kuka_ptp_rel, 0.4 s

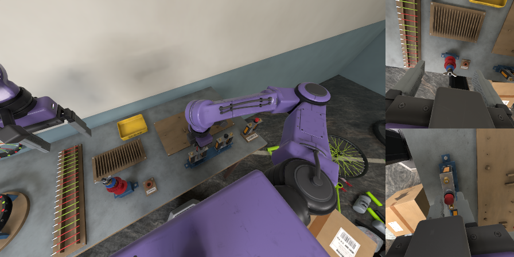R joints 93 63 89 140 -52 -110 21, 327 -170 136, -2 0 -100, 100 3 -2, 28. L joints 161 35 36 108 -12 -95 69, 443 201 312, 0 0 -100, 0 -100 0, 94. Torso joints 748. Base. Head -27 55. Camera 115 -33 626, 52 -26 -82, -45 -89 0

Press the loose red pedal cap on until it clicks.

R: PTP_REL {A1 0.12, A2 -0.20, A3 0.02, A4 -0.17, A5 0.23, A6 -0.07, A7 0.06}
R: GRIP(10.0)
L: PTP_REL {A1 -0.10, A2 -0.03, A3 0.00, A4 -0.10, A5 -0.01, A6 0.00, A7 -0.06}
